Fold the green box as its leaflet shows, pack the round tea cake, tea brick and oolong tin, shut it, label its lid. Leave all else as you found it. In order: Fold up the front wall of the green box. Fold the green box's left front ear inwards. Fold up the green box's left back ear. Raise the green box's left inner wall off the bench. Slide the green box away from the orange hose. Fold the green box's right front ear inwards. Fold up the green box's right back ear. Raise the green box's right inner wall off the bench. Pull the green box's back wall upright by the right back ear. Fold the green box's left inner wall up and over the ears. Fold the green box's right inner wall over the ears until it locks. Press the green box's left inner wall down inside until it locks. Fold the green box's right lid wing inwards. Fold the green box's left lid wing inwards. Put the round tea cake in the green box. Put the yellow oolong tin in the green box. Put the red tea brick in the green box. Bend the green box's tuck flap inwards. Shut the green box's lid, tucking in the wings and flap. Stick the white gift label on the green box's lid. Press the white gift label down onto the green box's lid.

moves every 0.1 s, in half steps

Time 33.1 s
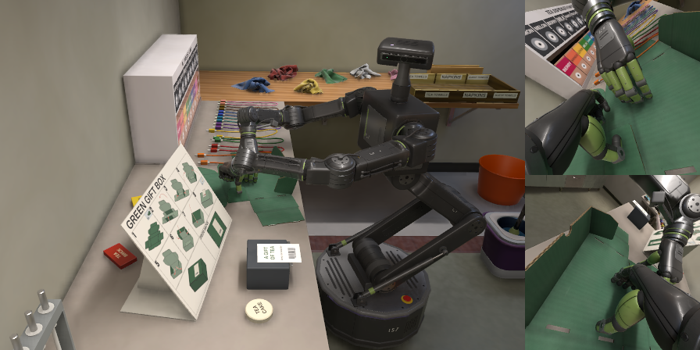C529 R497700605499600498508499400080t515498624i521593625m504594624r488594622l472595607e539674683 L480699581491598518540520411031t516485607i516422608m506456574r490460566l478461559e563657533

L510432461e511462471
L516428441t500500499e516460463
L521442430t500499500e521472459
L532458423e533480448
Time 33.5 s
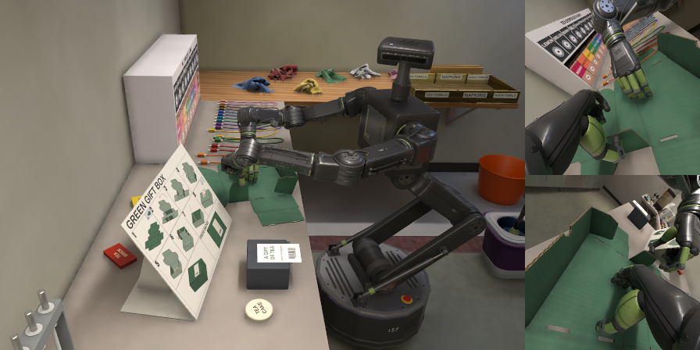C529 R497700605499600498508499400080t515498624i521593625m504594624r488594622l472595607e539673683 L483686569491598518540520411031t516485607i516422608m506456574r490460566l478461559e567650526

L548472421501500498500
L561486423
L570498424
L573510430497502498500
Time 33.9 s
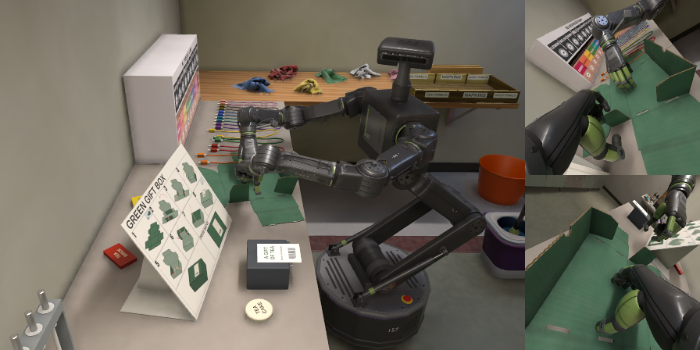C529 R497700605499600498508499400080t515498624i521593625m504594624r488594622l472595607e539673683 L498682550491598518540520411030t516485607i516422608m506456574r490460566l478461559e579650510

L574520436495506497500e566508445
L576538447493508496500e563510453
L577550454490510494500e561512460
L570554461489512495500e555514469
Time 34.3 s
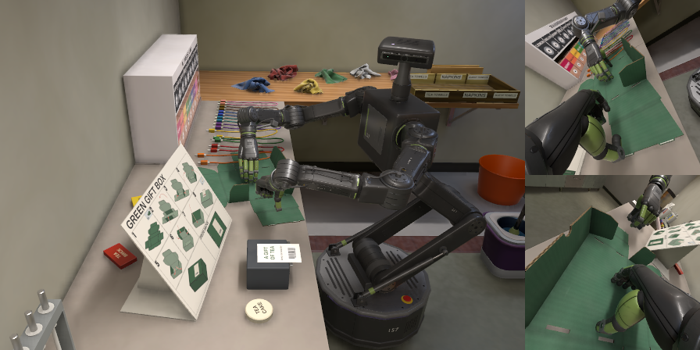C529 R497700605499600498508498400080t515498624i521592625m504594625r488594622l472595607e539673683 L515691538495599512535513407030t516485607i516422608m506456574r490460566l478461559e594652499

L562558466490510496500e547516475
L538554481495506497500e530516486
L513546494e508510495
L501534503e497508501
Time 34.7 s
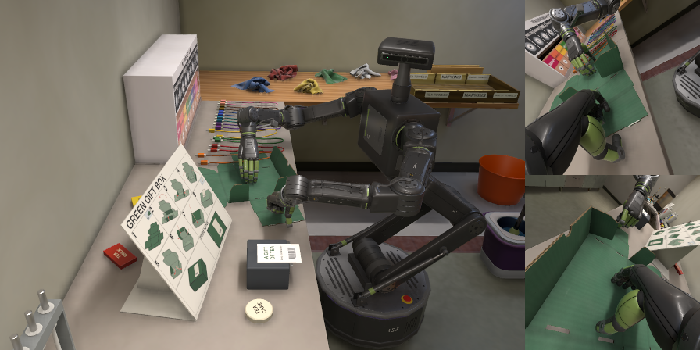C529 R497700605499600498508498400080t515498624i521592625m504594625r488594622l472595607e539674683 L522703534496600509531509406030t516485607i516422608m506456574r490460566l478461559e601655495

L497520505e496510502
L495508511
L496504517
L493502522
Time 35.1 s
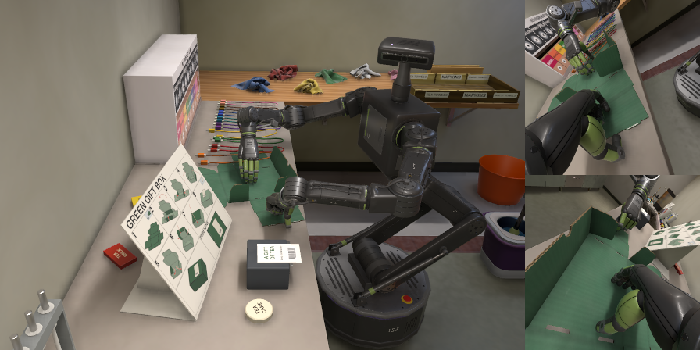C529 R497700605499600498508499400080t515498624i521593625m504594624r488594622l472595607e539673683 L522704536496600509532509406030t516484607i516422608m506456574r490460566l478461559e600656496

L494502520
L496502514
Lt499499500
Lt499498499
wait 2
Lt499497499
L499504509
L499500509
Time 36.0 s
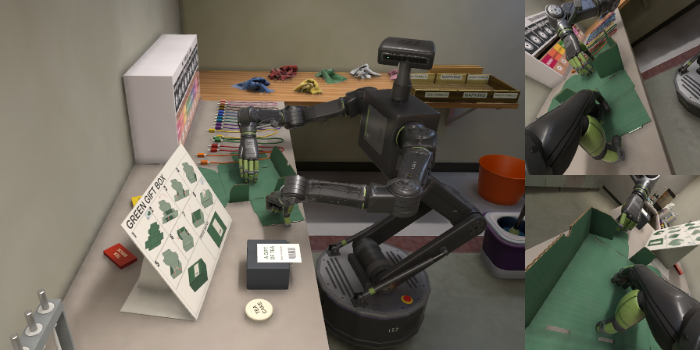C529 R497700605499600498508498400080t515498624i521592625m504594625r488594622l472595607e539674683 L521704537496600508532509406032t516486607i516422608m506456574r490460566l478461559e600656496

L498490511t500496499
L496476514
L495462518
L493456529t500495498
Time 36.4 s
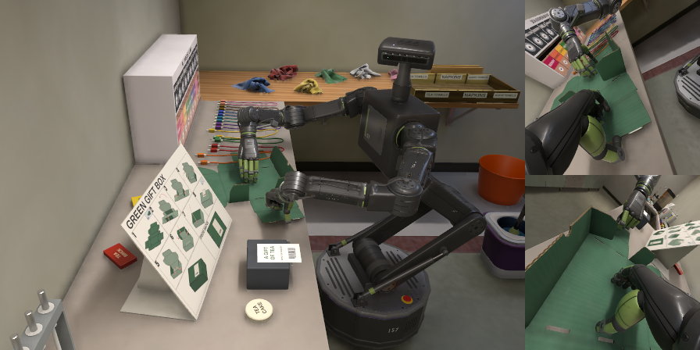C529 R497700605499600498508498400080t515498624i521592625m504594625r488594622l472595607e539674683 L521700538496600508532509406032t516486608i516422608m506456574r490460566l478461559e600655496

L491454537t500495497
L488458545t500494497
L488464552503502499500t500493497
L487474558507502500500t499493497e479488510
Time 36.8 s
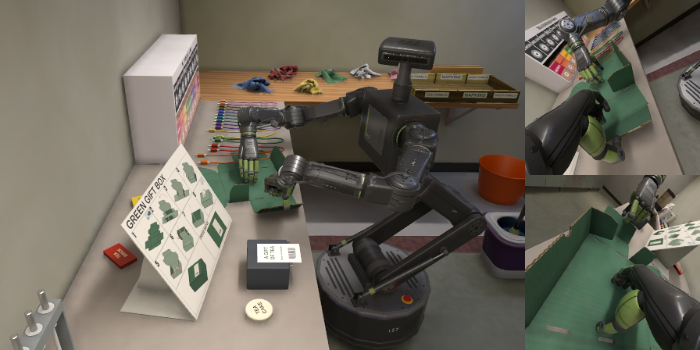C529 R497700605499600498508498400080t514498624i521592625m503594625r488594622l472595607e539674683 L520691542496600508532509406032t516486607i516422608m506456574r490460566l478461559e597651497

L488488556509502501500
L491502537507502500500
L496510510
L504522479503500499500t501501500
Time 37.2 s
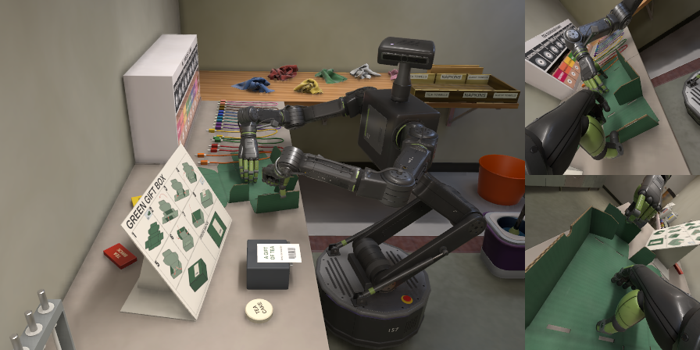C529 R497700605499600499508499400080t514499624i520593625m503595624r488594622l472595607e539673683 L518686551495599513531513406024t515479605i516422608m506456574r490460566l478461559e594650499

L509532456t501504501
L512542448t501505502
L511548453t501506502
L509548468506500499500t500504501
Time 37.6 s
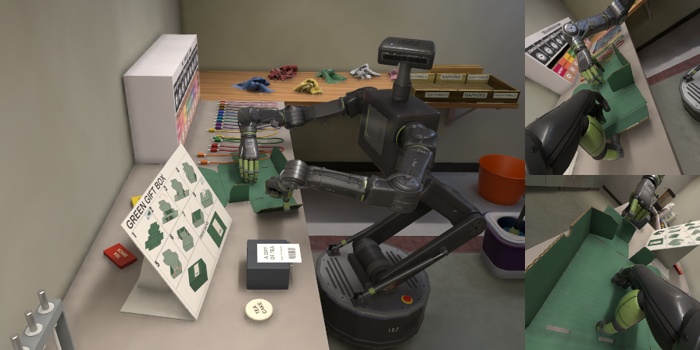C529 R497700605499600498508498400080t514498624i521592625m503594625r488594622l472595607e539674683 L521693540495599513531514406028t516483606i516422608m506456574r490460566l478461559e599653496

L506542480508500503500
L502540485508500503500t500502500
L500534488508500503500t500501500
L502522494
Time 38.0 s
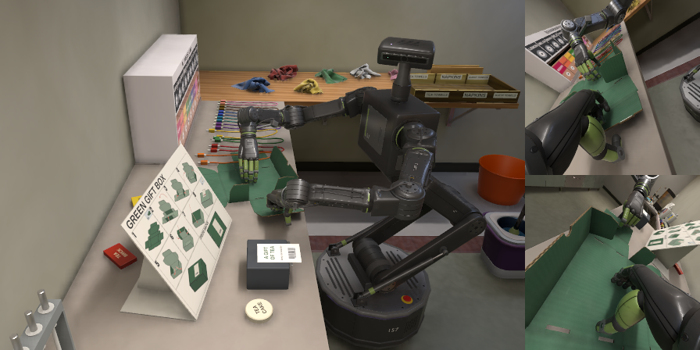C529 R497700605499600498508498400080t515498624i521593625m504594625r488594622l472595607e539673683 L522702536493598519531520407031t516485607i516422608m506456574r490460566l478461559e602658495

Lt500499500
hold
hold
L495496518508500503500e497500501
